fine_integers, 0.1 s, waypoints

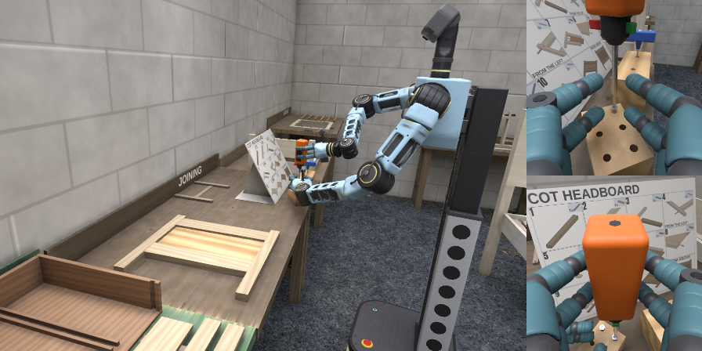R 547 -22 1012, 95 -19 -24, -19 -98 1, 34, tips 19 -24 130, 19 26 131, -19 26 131, -19 -24 131. L 534 16 888, 40 -91 -7, -91 -40 0, 19, tips 19 18 131, 19 -18 131, -19 -18 131, -19 18 131. Base. Camera 87 1416 1376, 39 -87 -31, -91 -42 4
54710,-2179,101241,23664,-2223,18549,3421,1908,-2443,12988,1857,2598,13129,-1857,2621,13105,-1857,-2427,13063,53369,1561,88757,15707,-10251,14646,1925,1868,1780,13088,1857,-1766,13090,-1857,-1776,13061,-1857,1802,13112,0,0,0

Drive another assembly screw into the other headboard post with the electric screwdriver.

54713,-2199,101093,23809,-2309,18459,2013,1888,1370,10786,1857,-2950,8555,-1857,-2864,8419,-1857,2879,8712,53307,1637,88741,15688,-10276,14696,1960,1868,1796,13093,1857,-1848,13029,-1857,-1805,13070,-1857,1802,13052,-15,-34,-7
